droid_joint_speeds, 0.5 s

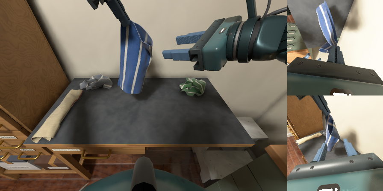R joints 111 64 -83 139 66 -43 34, 416 -79 1183, 69 66 -31, 73 -62 30, 54. L joints 126 33 -89 91 -68 77 -32, 487 52 1230, 39 -41 -83, 91 0 42, 3. Torso joints 355. Base. Head 0 42. Camera 113 0 1290, 74 0 -67, 0 -100 0

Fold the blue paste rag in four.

[-0.13, -0.19, 0.03, -0.03, -0.42, 0.01, 0.24, 0.51, 0.00, 0.00, 0.00, 0.00, 0.00, 0.00, 0.00, 0.97, 0.000, 0.000, 0.000, 0.000, 0.00, 0.00]
